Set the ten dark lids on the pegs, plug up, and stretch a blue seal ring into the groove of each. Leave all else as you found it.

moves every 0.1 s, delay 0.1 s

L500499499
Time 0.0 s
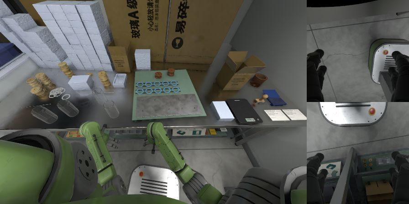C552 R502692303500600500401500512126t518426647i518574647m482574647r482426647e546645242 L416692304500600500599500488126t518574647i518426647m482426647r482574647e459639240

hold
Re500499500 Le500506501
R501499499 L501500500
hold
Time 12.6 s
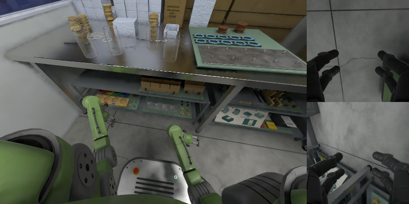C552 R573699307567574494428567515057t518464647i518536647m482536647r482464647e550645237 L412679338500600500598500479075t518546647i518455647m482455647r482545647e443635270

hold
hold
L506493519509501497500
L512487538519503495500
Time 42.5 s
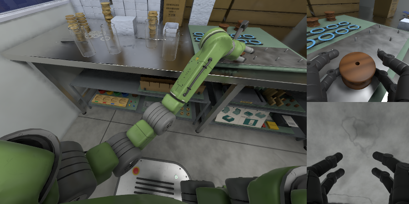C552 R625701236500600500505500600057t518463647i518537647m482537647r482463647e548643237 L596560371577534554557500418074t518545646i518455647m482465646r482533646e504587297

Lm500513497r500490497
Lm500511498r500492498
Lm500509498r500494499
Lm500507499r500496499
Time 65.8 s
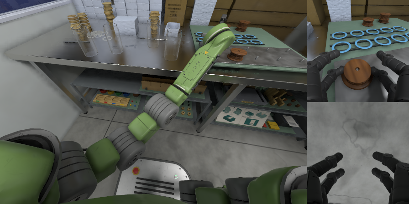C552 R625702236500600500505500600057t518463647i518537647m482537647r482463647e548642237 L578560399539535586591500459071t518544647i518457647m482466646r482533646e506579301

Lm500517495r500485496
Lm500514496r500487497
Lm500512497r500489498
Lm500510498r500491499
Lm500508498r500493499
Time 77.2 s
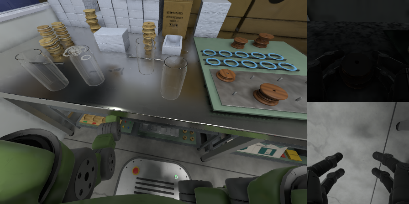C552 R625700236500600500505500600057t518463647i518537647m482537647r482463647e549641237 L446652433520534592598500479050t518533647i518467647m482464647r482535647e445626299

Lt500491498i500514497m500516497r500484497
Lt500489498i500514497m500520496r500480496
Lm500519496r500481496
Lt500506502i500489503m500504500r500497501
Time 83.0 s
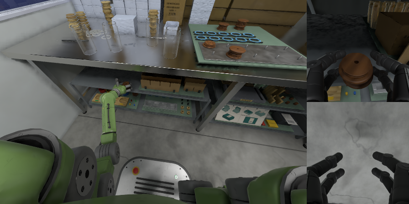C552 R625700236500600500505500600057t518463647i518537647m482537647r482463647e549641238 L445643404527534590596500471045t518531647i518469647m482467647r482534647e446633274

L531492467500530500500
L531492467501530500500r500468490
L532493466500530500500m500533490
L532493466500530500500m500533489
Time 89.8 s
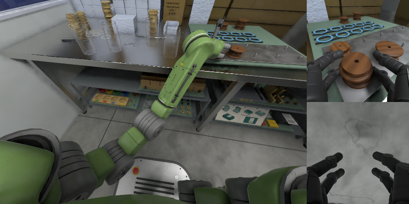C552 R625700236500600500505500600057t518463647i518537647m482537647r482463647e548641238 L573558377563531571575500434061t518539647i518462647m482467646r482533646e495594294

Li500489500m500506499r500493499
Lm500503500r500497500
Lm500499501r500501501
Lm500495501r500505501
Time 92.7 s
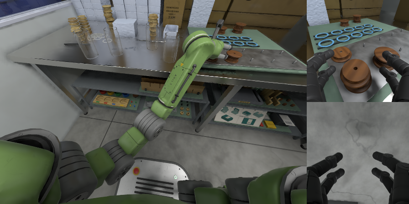C552 R625700236500600500505500600057t518463647i518537647m482537647r482463647e548642238 L573559377563531571575500434092t518555647i518446647m482446646r482554647e495595294

R500475500e501479500 L499475500e501477501
R500477500e500479500 L499476500e500478501
R499478500e500479500 L499477499e500478500
R499478499e500479500 L499478499e500479500
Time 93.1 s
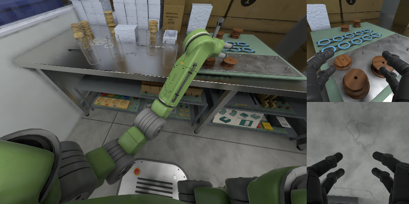C552 R625698236500600500505500600057t518463647i518537647m482537647r482463647e548642238 L573558377563531571575500434092t518555647i518446647m482446646r482554647e496594295

R500479499e500479500 L499479499e500480500
R500479499e501479500 L499478499e500480500
R500478500e501479500 L499478499e500479500
R499478500e500479500 L499478499e500479500
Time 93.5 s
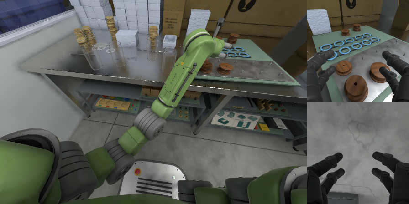C552 R625698236500600500505500600057t518463647i518537647m482537647r482463647e548642238 L573557377563531571575500434092t518555647i518446647m482446646r482554647e496594294

R500479500e500480500 L499480499e500480500
R500480500e500480500 L499480499e500480500
R500479500e500480500 L499478499e500479500
R499478499e500479500 L499477500e500479501
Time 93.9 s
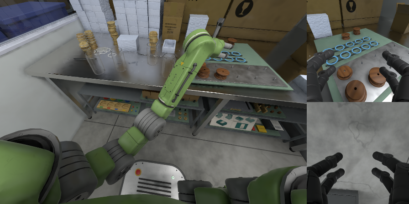C552 R625698236500600500505500600057t518463647i518537647m482537647r482463647e548642237 L573558377563531571575500434092t518555647i518446647m482446646r482554647e496594294

R499478499e500479500 L498478499e500479501
R499479500e500479500 L498479499e500480500
R500479500e500480500 L499479499e500480500
R500479500e501480500 L499479499e500479500
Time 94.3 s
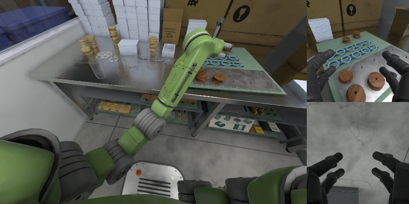C552 R625698236500600500505500600057t518463647i518537647m482537647r482463647e548641238 L573557377563531571575500434092t518555647i518446647m482446646r482554647e495594294

R500479499e501480500 L499478499e500479500
R499479499e500480500 L499478499e500479500
R499479500e500480500 L499479499e500480501
R499481500e500480500 L499481499e500481500
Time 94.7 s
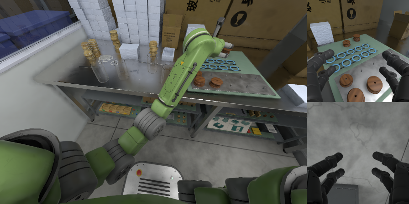C552 R625698236500600500505500600057t518463647i518537647m482537647r482463647e548641238 L573557377563531571575500434092t518555647i518446647m482446646r482554647e495594294

R500481500e501480500 L499480499e500481500
R500480499e501480500 L499480499e500480500
R500478499e500480500 L499478499e500479501
R499478499e500480500 L499478500e500479501
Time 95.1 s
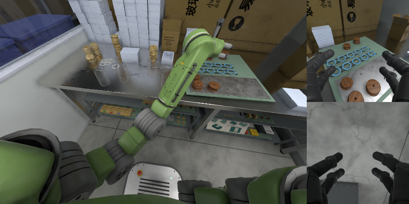C552 R625698236500600500505500600057t518463647i518537647m482537647r482463647e548641237 L573558377563531571575500434092t518555647i518446647m482446646r482554647e495594294

R499479500e500480500 L498479499e500480501
R499480500e500480500 L498480499e500481500
R499480500e500480500 L499479499e500480500
R499479499e501480500 L499478499e500479500
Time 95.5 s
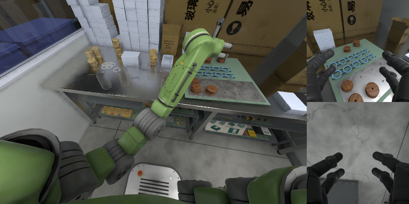C552 R625698236500600500505500600057t518463647i518537647m482537647r482463647e548641237 L573557377563531571575500434092t518555647i518446647m482446646r482554647e495594294

R500480499e501480500 L499480499e500480500
R500479500e501480500 L499479499e500480500
R499479500e500480500 L499479499e500480500
R499479500e500480500 L499479499e500480500
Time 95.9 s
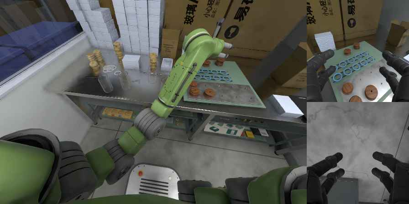C552 R625698236500600500505500600057t518463647i518537647m482537647r482463647e548641237 L573557377563531571575500434092t518555647i518446647m482446646r482554647e495594294

R499480499e501480500 L498480499e500481500
R500479499e501481500 L498479499e500480501
R500481499e501481500 L499480499e500481500
R499481500e500481500 L499480499e500481500
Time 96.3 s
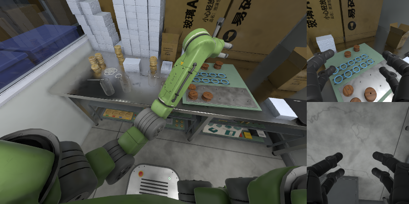C552 R625698236500600500505500600057t518463647i518537647m482537647r482463647e548641237 L573557377563531571575500434092t518555647i518446647m482446646r482554647e495594294

R499481500e500481500 L499481499e500482500
R499483499e500482500 L498483499e500484500
R499487499e500484500 L499487499e499486499
R499491500e500488500 L499491499e499490499
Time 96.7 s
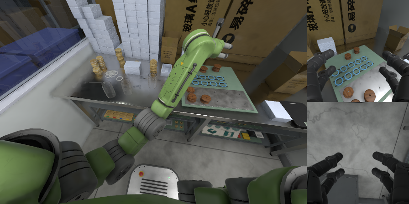C552 R625699236500600500505500600057t518463647i518537647m482537647r482463647e548641237 L573558377563531571575500434092t518555647i518446647m482446646r482554647e495594294

R500494500 L499495499
Re501498500 Le500498500
hold
hold
hold
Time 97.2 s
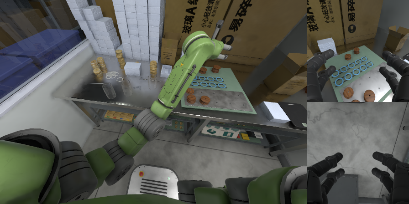C552 R625700236500600500505500600057t518463647i518537647m482537647r482463647e548640237 L573559377563531571575500434092t518555647i518446647m482446646r482554647e495594294

B501499500
B503494500
B506488500
B509480500
R501501500 B513473499
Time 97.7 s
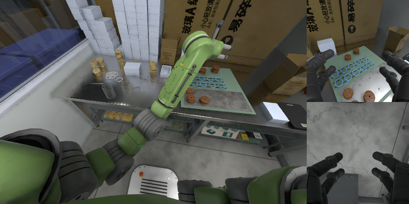C552 R626699236500600500505500600057t518463647i518537647m482537647r482463647e549640238 L573559378563531571575500434092t518555647i518446647m482446646r482554647e496594294

B517466499
B520460499
B522455500
B524450500
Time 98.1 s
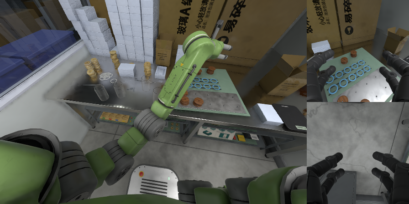C552 R625699236500600500505500600057t518463647i518537647m482537647r482463647e549640238 L573559378563531571575500434092t518555647i518446647m482446646r482554647e496594294

B526446499
B528442499
B530439499
B531436499
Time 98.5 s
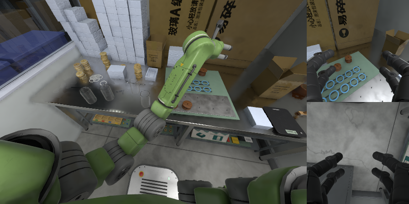C552 R625700236500600500505500600057t518463647i518537647m482537647r482463647e549640238 L573559377563531571575500434092t518555647i518446647m482446646r482554647e495594294

B532435499
B532435499
B531435499
B531435499
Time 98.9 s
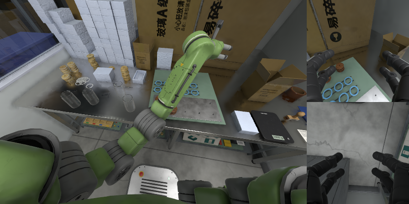C552 R625700236499600500505500600057t518463647i518537647m482537647r482463647e548640237 L573559377563531571575500434092t518555647i518446647m482446646r482554647e495594294

B530438499
B529441499
B527444499
B526448500
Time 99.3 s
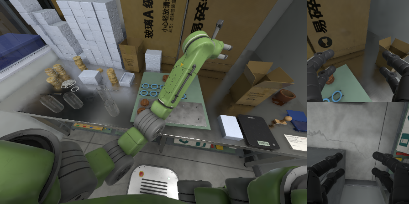C552 R624700236499600500505500600057t518463647i518537647m482537647r482463647e547640237 L573559377563531571575500434092t518555647i518446647m482446646r482554647e494594294

B523452500
B520458499
B518464499
B515470500
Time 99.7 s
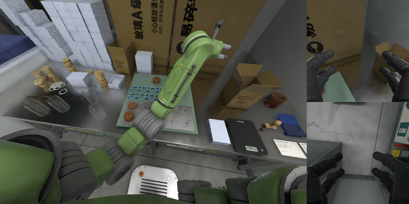C552 R624700235500600500505500600057t518463647i518537647m482537647r482463647e547640237 L573559377563531571575500434092t518555647i518446647m482446646r482554647e494594293

B511477500
B508484500
B505491499
hold
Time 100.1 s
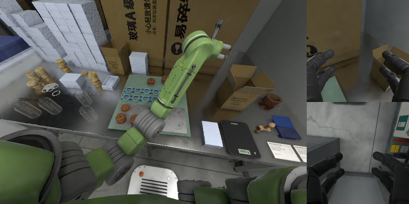C552 R624700236499600500505500600057t518463647i518537647m482537647r482463647e547640237 L572559377563531571575500434092t518555647i518446647m482446646r482554647e494594294

hold
hold
hold
hold
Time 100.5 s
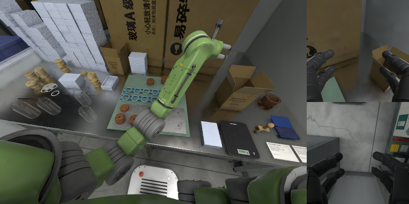C552 R625699236500600500505500600057t518463647i518537647m482537647r482463647e548640238 L573559377563531571575500434092t518555647i518446647m482446646r482554647e495594294

L485515505499497500500t500495500i500502500m500503500r500498500
L469529511499495501500t500493500i500504500m500506500r500495500
L460537514498494501500i500504500
L461536515498494501500i500504500m500506500r500495500
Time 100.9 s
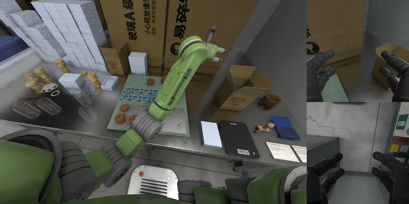C552 R625700236499600500505500600057t518463647i518537647m482537647r482463647e548640237 L567565380560532573577500436087t518551647i518447647m482448646r482553646e491598293

L462537514498493501500i500505500m500504500r500495500
L463537514498493501500
L463536514498493501500t500499500
L462536514498493501500t500501500m500502500r500498500
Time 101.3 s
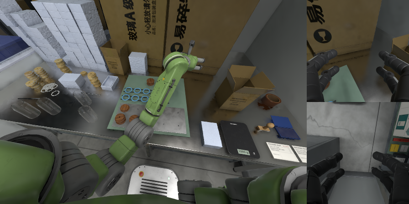C552 R625700236500600500505500600057t518463647i518537647m482537647r482463647e548640237 L551580386553535577583499444079t518548647i518453647m482453646r482547646e483608291

L462536514498493501500t500497500i500507500m500508500r500492500
L462537514498494501500t500499500i500501500m500501500r500499500
L463537514498494501500t500497500i500504500m500503500r500497500
L463536514498493501500t500499500i500498500m500496500r500504500
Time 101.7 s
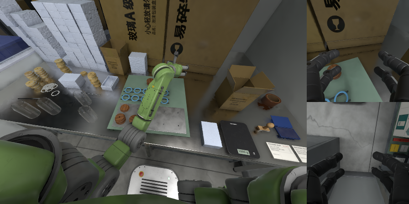C552 R625700236500600500505500600057t518463647i518537647m482537647r482463647e548640237 L536596392545538580587499451073t518546647i518457647m482458646r482542646e475616288

L463536514498493501500i500498500m500497500r500503500
L463536514499493501500
L463537514499494501500
L463536514498494501500
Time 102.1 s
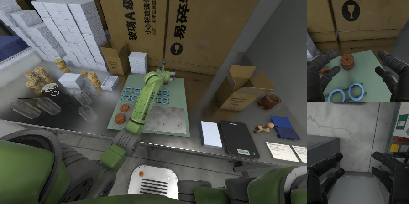C552 R625700236500600500505500600057t518463647i518537647m482537647r482463647e548640237 L520612398537541583592499460074t518545647i518455647m482455646r482545647e468623285

L462537514498493501500
L462536514498493501500
L463537514498493502500
L463536514498493501500
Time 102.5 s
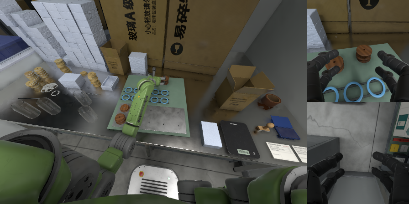C552 R625700236500600500505500600057t518463647i518537647m482537647r482463647e548640237 L505627405529544585595499468074t518545647i518455647m482455646r482545646e463627283

L463536514499493501500
L465534513499494501500
L478521508499496501500
L491507502
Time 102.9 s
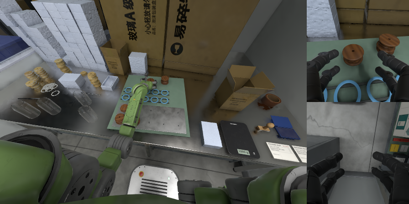C552 R625700236500600500505500600057t518463647i518537647m482537647r482463647e548640237 L490643411520547586597500477074t518545647i518455647m482455646r482545646e460630283

hold
hold
hold
hold
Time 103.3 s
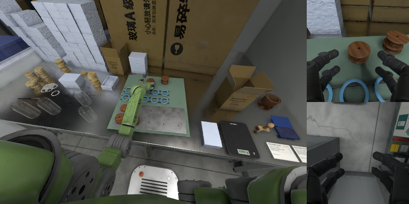C552 R625700236500600500505500600057t518463647i518537647m482537647r482463647e548640237 L487645411519547586598500479074t518545647i518455647m482455646r482545646e459630284

L503508510
L506515520
L507516524
L506512522
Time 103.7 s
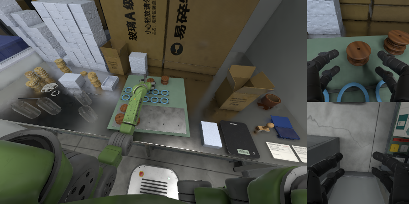C552 R625700236500600500505500600057t518463647i518537647m482537647r482463647e549640238 L489648416519547586598500479074t518545647i518455647m482455646r482545646e460629287

L504508519
L504505518
L504503518501500499500
L503502516
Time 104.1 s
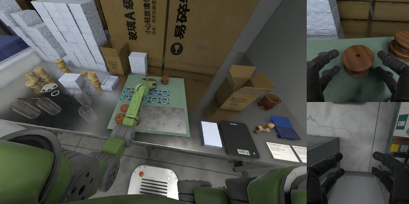C552 R625700236500600500505500600057t518463647i518537647m482537647r482463647e548640237 L491652424519547586598500479074t518545647i518455647m482455646r482545646e462626295

L501501510
hold
hold
Lt500497500i500503500m500503500r500497500
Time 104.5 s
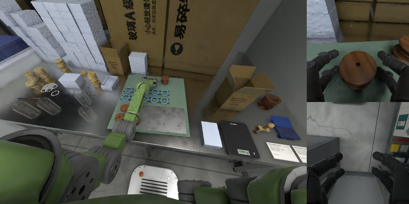C552 R625700236500600500505500600057t518463647i518537647m482537647r482463647e548640237 L492653429519547586598500479074t518545647i518455647m482455646r482545646e463624299

Lt500492500i500508500m500509500r500491500
Lt500488500i500512500m500512500r500488500
Lt500489500i500512500m500512500r500488500
Lt500496499i500506499m500506499r500494499
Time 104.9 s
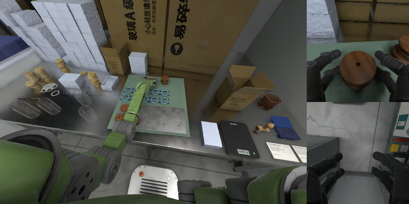C552 R625700236500600500505500600057t518463647i518537647m482537647r482463647e548640237 L492653429519546586598500479061t518538647i518461647m482461646r482538647e463624300

Lt500496498i500508498m500510498r500491498
Lt500493498i500512497m500516497r500485497
Li500512497r500484497
Lt500491498i500512497m500519496r500481496
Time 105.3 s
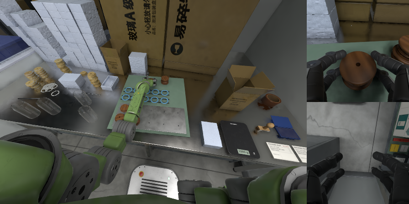C552 R625700236500600500505500600057t518463647i518537647m482537647r482463647e548640237 L492653429519546586598500479042t518530645i518472645m482466646r482535646e463624300

Lt500504502i500492503m500503501r500496501
Li500489503m500504501
Li500489503m500505501r500495501
Lm500506500r500494500
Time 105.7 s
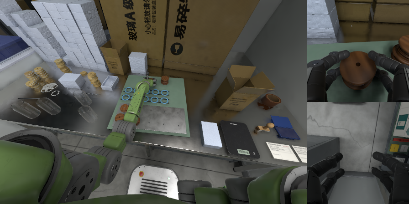C552 R625700236500600500505500600057t518463647i518537647m482537647r482463647e548640237 L492653429519546587598500479039t518529646i518473646m482465647r482535647e463624300

Lm500507499r500493499
Lr500492499
Lm500508499
Lm500509499r500491498
Lr500490498
Lm500510498
L500499499m500511498r500489498
L500488499
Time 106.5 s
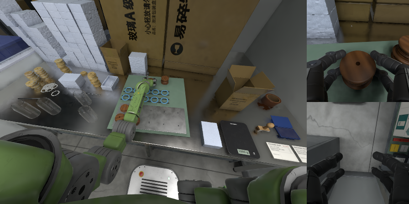C552 R625700236500600500505500600057t518463647i518537647m482537647r482463647e548640237 L492653429519546587598500479046t518531647i518469647m482466647r482534647e463624300

L502476496500501500500m500512498r500488498
L511473485500504500500r500487497
L521483472500507500500m500513497
L528492463500510500500r500486497
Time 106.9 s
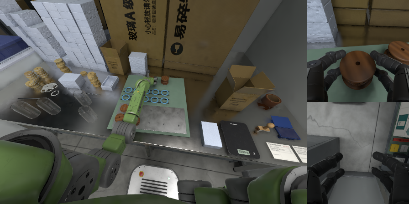C552 R625699235500600500505500600057t518463647i518537647m482537647r482463647e548640237 L495646425522547585597500475046t518531647i518469647m482466647r482534647e463623298

L530497461500511500500m500514497r500486497
L531499460500511500500m500515497r500485497
L532500460500511500500e500513474
L532500459500511500500m500516497r500484497e500512475
